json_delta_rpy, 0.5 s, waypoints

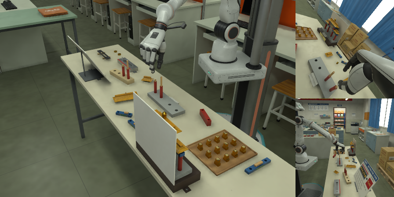R 532 216 184, 2 5 -100, 67 74 5, 21, tips 21 37 177, 21 97 178, 9 62 105, -14 57 94, -30 55 84. Base. Camera 788 1483 781, -14 -84 -52, -98 17 -2

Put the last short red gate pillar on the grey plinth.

{"arm": {"position": {"x": 97.7, "y": -167.4, "z": 7.9}, "rotation": {"roll": -0.3, "pitch": -0.3, "yaw": -11.3}, "thumb": {"thumb_x": 0.1, "thumb_y": -0.1, "thumb_z": 0.0}, "index": {"index_x": 0.4, "index_y": -1.0, "index_z": -0.1}, "middle": {"middle_x": -0.1, "middle_y": 0.2, "middle_z": -0.2}, "ring": {"ring_x": -0.1, "ring_y": 0.1, "ring_z": -0.1}, "little": {"little_x": 0.4, "little_y": 0.0, "little_z": -0.1}}, "base": {"forward": 0.1, "left": -0.2, "turn_left": 0.0}}
